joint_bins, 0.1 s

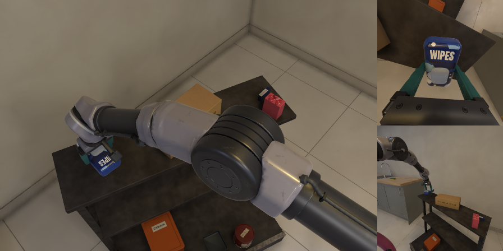R joints -53 72 4 48 -25 50 7, 725 593 78, 23 21 -95, -66 75 0, 69. Camera 227 314 871, 59 1 -80, -2 -100 -3

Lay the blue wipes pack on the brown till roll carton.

127 124 123 132 129 129 140 190
